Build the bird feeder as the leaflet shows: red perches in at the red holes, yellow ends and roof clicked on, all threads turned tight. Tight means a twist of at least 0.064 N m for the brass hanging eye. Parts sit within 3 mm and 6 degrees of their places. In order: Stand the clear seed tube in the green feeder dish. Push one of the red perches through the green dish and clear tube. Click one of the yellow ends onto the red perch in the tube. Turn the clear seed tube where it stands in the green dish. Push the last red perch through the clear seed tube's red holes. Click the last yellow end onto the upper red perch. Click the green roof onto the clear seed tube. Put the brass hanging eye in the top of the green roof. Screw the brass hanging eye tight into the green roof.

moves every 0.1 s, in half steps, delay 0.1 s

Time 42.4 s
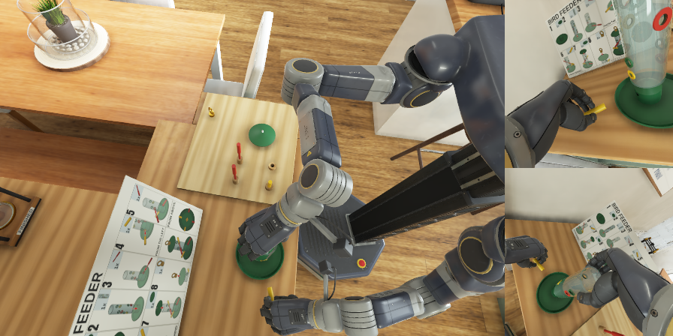C566 R510648268501600500415501447050t515513625i521578625m504578625r488571622l472572609e532614360 L518693237476596514596521520008t515464624i521441625m504441625r488446621l472444609e622689239

R501530504
R501538504498500500500
R502540502
R504540503
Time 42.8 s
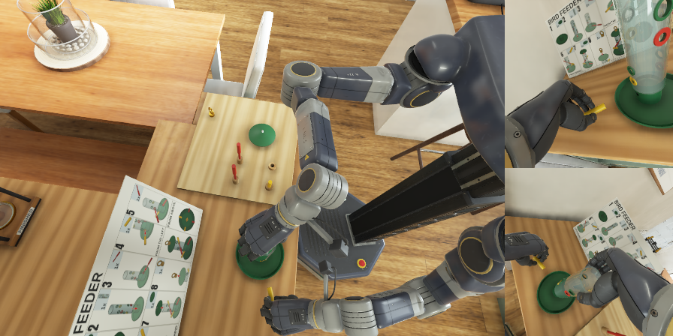C566 R510652269501600500415501447050t515513625i521578625m504578625r488571622l472572609e532617361 L518693237476596514596521520008t515464624i521441626m504441625r488446621l472444609e622689239

R504538503
R502530502
R502520502
R502510502
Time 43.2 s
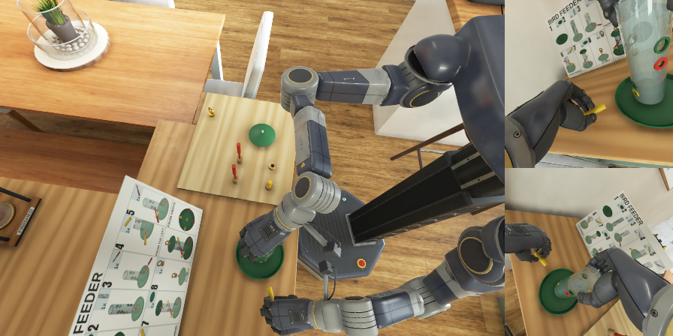C566 R510662269501600500415501447050t515513625i521578625m504578625r488571622l472572609e532623361 L518693237476596514596521520008t515464624i521441626m504441625r488446621l472444609e622689239

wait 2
Rt501512499i500493499m501495499
Rt500500501i500499500m500499500
Rt500499500i500502500m500502500r500502500l500502500
Rt500498500i500503500m500503500r500503500l500503500
Rt500497499i500504500m500504500r500505500l500505500
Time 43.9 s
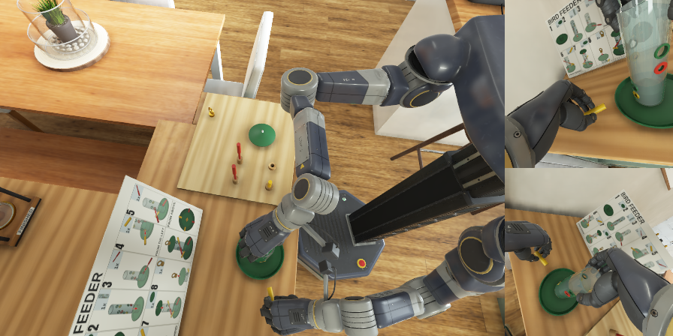C566 R510664269501600500415501447052t515511625i521578625m504578625r488571622l472572609e533623362 L518693237476596514596521520008t515464624i521441626m504441625r488446621l472444609e622689239

Rt500494499i500508500m500508500r500512500l500512500
Ri500508500m500508500r500515500l501513500
Rt500497500
hold
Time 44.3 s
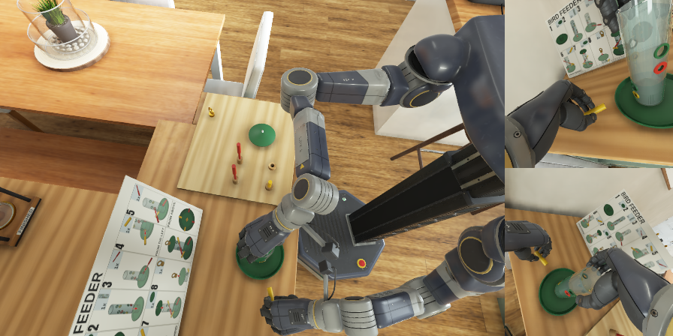C566 R510664269501600500415501447065t515506624i521586626m504586626r488582622l472585610e533623362 L518693237476596514596521520008t515464624i521441625m504441625r488446621l472444609e622689239

Rl500501500
R501480504502498500500t500511500i500492500m500491500r500491500l499491500
R501444506504498503500t501514500i500488500m500488500r500488500l499488500
R500424516509498507500i500488500m500488500r500488500e499450496
